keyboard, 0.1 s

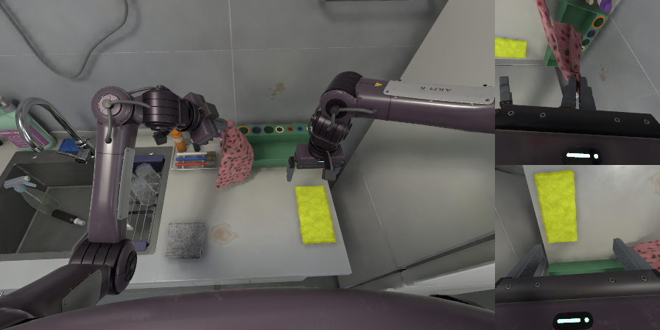R 180 582 355, 0 100 0, -100 0 -5, 110. L -71 466 447, 45 72 52, -40 -36 84, 4. Base. Camera 811, 0 83 56, 100 0 0

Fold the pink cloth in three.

L> z2
